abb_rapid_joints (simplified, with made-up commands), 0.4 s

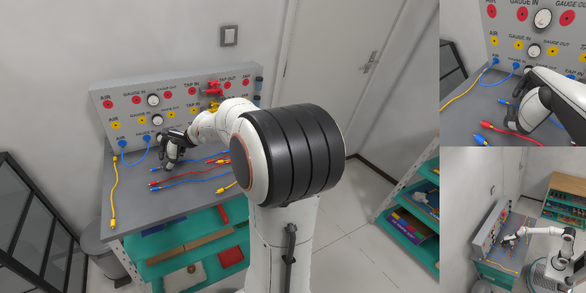R joints 7 9 115 51 37 -52, 650 93 30, 1 50 -87, 100 0 1, 11, tips 25 43 154, 25 90 156, 9 62 106, -14 57 94, -30 56 85. Torso joints 357. Base. Head -23 38. Camera 20 122 586, 72 -31 -62, -40 -92 0
MoveAbsJ [6.6,8.9,114.7,50.7,37.3,-52.0], v10, fine, tool0;
g_MoveTo 11.3;
Set_thumb [24.7,43.5,154.3];
Set_index [24.8,90.2,156.2];
Set_middle [9.1,62.0,105.6];
Set_ring [-13.9,57.2,93.7];
Set_little [-30.4,55.8,85.0];
Set_torso [357.5];
Set_base [0.0,0.0,0.0];
Set_head [-23.5,38.5];

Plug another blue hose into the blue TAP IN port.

MoveAbsJ [3.2,11.0,115.4,56.6,32.5,-53.2], v100, fine, tool0;
Set_thumb [24.9,43.7,154.5];
Set_index [24.8,89.8,156.2];
Set_middle [9.0,62.1,105.9];
Set_little [-30.1,55.8,85.2];
Set_base [0.0,-0.1,0.0];
